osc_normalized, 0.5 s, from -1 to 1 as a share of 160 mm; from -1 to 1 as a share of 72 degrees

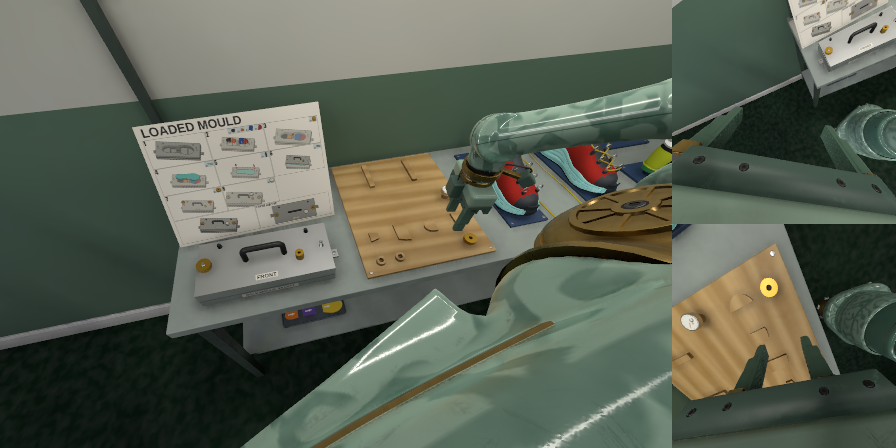R 260 -501 114, 0 0 -100, -80 60 0, 46. L 364 324 399, 53 -20 -83, -77 -53 -36, 110. Base. Head -37 52. Camera 108 -45 592, 49 -37 -79, -60 -80 0

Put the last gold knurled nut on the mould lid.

[-0.165, -0.317, -0.311, 0.000, 0.001, 0.073, 0.16, -0.002, -0.001, 0.001, 0.000, 0.000, 0.000, -1.00, 0.000, 0.000, 0.000, 0.000, 0.000]
